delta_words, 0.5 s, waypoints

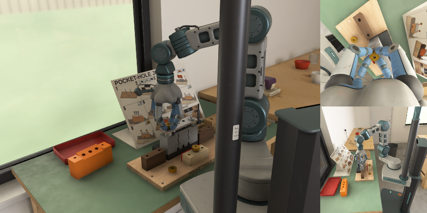R 8 469 991, 1 100 0, 54 0 84, 25, tips 0 -17 157, 20 0 157, 0 27 157, -22 0 158. Base. Camera 609, -1 37 93, 100 4 0

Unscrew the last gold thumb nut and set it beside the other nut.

R left 1 up 1 away 3 ccw 67 close 15t500509496i486500493m500484493r519500491 B500500500
